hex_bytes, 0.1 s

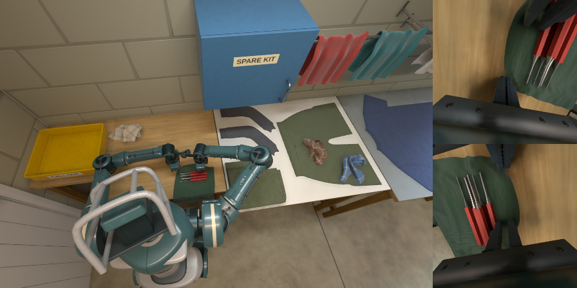R -80 1055 433, -11 99 -1, -13 0 99, 14. L -197 1066 440, 9 100 1, 13 0 -99, 2. Base. Camera 1080, 2 87 49, 100 -2 0

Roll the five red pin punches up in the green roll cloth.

7CF8277BC800800800D12800800800800800800FFF800800800
